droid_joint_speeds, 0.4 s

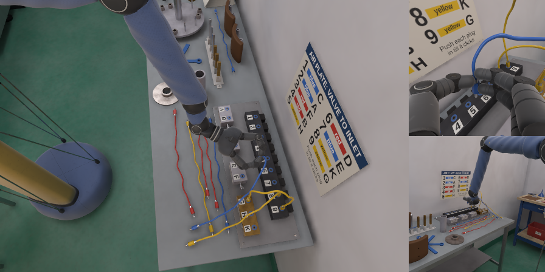R joints -21 99 -68 84 -28 -56 -39, 21 -1208 156, -20 -94 -29, -87 31 -38, 1, tips 0 -15 159, 15 5 161, -15 13 161. Torso joints 899. Base. Camera -386 -1089 1041, 46 11 -88, 20 -98 -1

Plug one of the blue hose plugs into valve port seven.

[-0.21, -0.37, 0.03, -0.51, 0.70, -0.21, -1.17, 1.00, 0.000, 0.000, 0.000, 0.000, 0.000, 0.000, 0.000, 0.000, 0.000, 0.000, 0.000, 0.000, 0.000]
